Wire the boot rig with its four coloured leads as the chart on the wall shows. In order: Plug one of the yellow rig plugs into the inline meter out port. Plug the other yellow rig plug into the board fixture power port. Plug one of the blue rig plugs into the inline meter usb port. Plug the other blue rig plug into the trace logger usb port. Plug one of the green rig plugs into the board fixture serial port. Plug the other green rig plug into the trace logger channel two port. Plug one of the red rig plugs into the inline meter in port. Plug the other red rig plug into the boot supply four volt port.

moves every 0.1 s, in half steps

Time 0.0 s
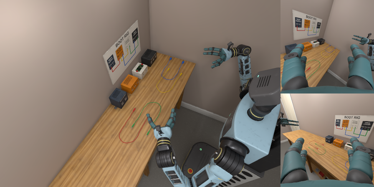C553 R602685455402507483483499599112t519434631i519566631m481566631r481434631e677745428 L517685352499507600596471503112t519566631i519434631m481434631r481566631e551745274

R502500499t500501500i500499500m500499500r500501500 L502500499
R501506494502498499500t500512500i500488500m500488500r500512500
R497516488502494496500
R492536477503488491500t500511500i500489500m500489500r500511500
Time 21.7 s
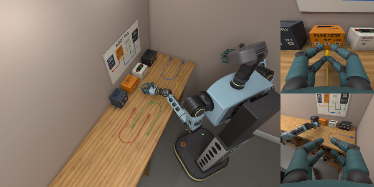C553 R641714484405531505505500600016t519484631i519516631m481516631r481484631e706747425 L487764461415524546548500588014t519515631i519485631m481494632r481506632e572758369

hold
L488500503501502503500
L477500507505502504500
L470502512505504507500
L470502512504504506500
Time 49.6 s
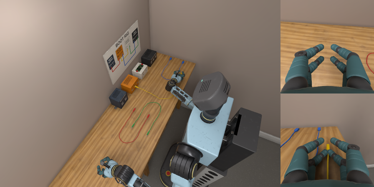C553 R571769502551525583585500448014t519485631i519515631m481508632r481494632e595759401 L430745305428562532540500592016t519516631i519484631m481484631r481516631e528745252

R470444495496476500500
R457450496494468501500
R447462494492460502500
R441472495491456500500
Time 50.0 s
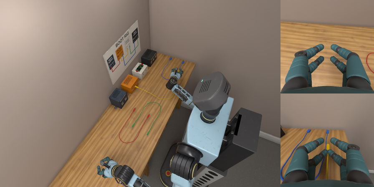C553 R565761501538528588592499461014t519485631i519515631m481508632r481494632e598759399 L430745305428562532540500592016t519516631i519484631m481484631r481516631e528745252

R440478493491454500500
R438482494492454502500e530498509
R440486493492454502500e533496515
R438488494492454502500e531494520
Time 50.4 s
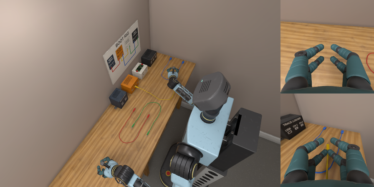C553 R552757500509533594600498491014t519485631i519515631m481508632r481494632e603758400 L430745305428562532540500592016t519516631i519484631m481484631r481516631e528745252

R437490492492454502500e530492523
R439492491492454502500e533492528
R438494490495452503500e535490531
R438496490496452502500e536488533
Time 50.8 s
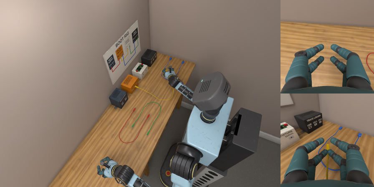C553 R539756499482538591598499520014t519485631i519515631m481508632r481494632e608757405 L430746305428562532540500592016t519516631i519484631m481484631r481516631e528745252

R437500488499452503500e536484538
R436502486499452503500e536482542
R437506483499452503500e535478545
R437508483502454504500e532476549
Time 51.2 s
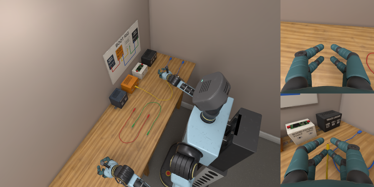C553 R527756496456538582588500547014t519485631i519515631m481507632r481494632e614754412 L430745305428562532540500592016t519516631i519484631m481484631r481516631e528745252

R437512483505454504500
R439514487505454504500
R439516491505452506500
R442520497506454508500
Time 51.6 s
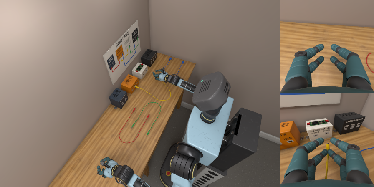C553 R514758493434534567572500570014t519485631i519515631m481507632r481494632e618749421 L430745305428562532540500592016t519516631i519484631m481484631r481516631e528745252

R446524504507456510500
R452524512508460511500
R465522516507468510500
R479516516505478509500
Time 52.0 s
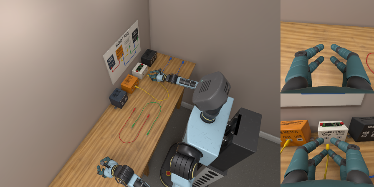C553 R504762494418526550552500585014t519485631i519515631m481507632r481494632e618743433 L430745305428562532540500592016t519516631i519484631m481484631r481516631e528745252

R491510509503488505500
hold
hold
hold
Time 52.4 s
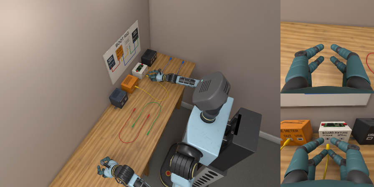C553 R503764495415524546548500588014t519485631i519515631m481507632r481494632e618740436 L430745305428561532540500592016t519516631i519484631m481484631r481516631e528745252

R496500505503500505500
R490502507507500512500
R486504507509500518500
R485504506509500518500
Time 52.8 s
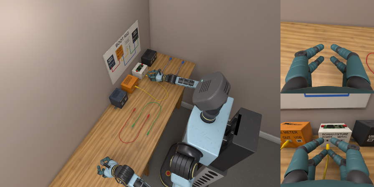C553 R501764496413517547548500588014t519485631i519515631m481507632r481494632e615743434 L430745305428562532540500592016t519516631i519484631m481484631r481516631e528745252

R488504504
R491500505503500505500
R493500504
R493498504
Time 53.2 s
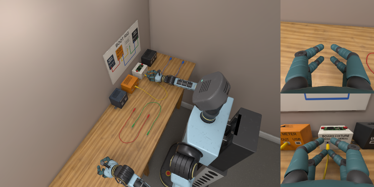C553 R499764497413512547548500588014t519485631i519515631m481507632r481494632e612745433 L430745305428562532540500592016t519516631i519484631m481484631r481516631e528745252

R491498505
R489498506
hold
hold
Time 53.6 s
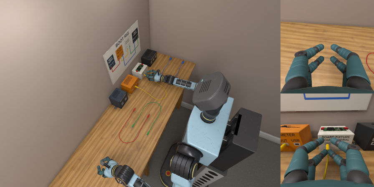C553 R498764498413512547548500588014t519485631i519515631m481507632r481494632e611745433 L430745305428561532540500592016t519516631i519484631m481484631r481516631e528745252

hold
R491500505
R485498510
R479498511
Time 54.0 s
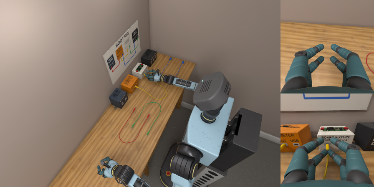C553 R497765499413512547548500588014t519485631i519515631m481507632r481494632e610745434 L430745305428561532540500591016t519516631i519484631m481484631r481516631e528745252

R475496513m500491496r500515493
R479498511
hold
hold
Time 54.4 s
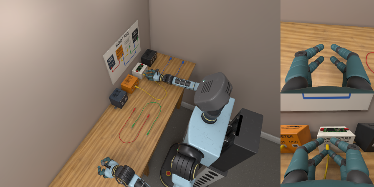C553 R496764499413513547548500588014t519485631i519515631m481507631r481495632e608745435 L431745305428561532540500591016t519516631i519484631m481484631r481516631e528745252

Rm500490497
Rm500494498
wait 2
R491500505
R498500501
